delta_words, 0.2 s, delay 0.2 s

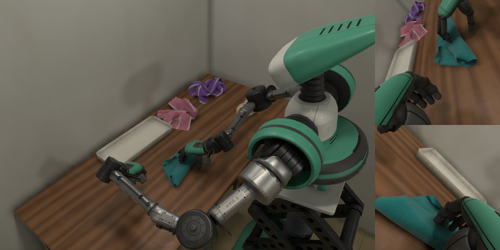R -22 893 859, -16 98 10, -87 -19 46, 57, tips 15 11 124, 21 83 126, 4 84 126, -13 83 121, -27 85 109. L -214 841 705, -1 100 2, -33 1 -94, 51, tips 14 -14 124, 21 -79 125, 4 -80 126, -13 -80 122, -28 -82 109. Base. Camera 1708, -2 62 78, 100 4 0

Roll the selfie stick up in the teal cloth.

R left 12 up 7 away 8 tipnear 1 ccw 2 tipright 2 open 5t500497500i500503500m500501499r500502500l500503500 L right 0 open 1t500501500i500500500m500500500r500500500l500500500 B500500500
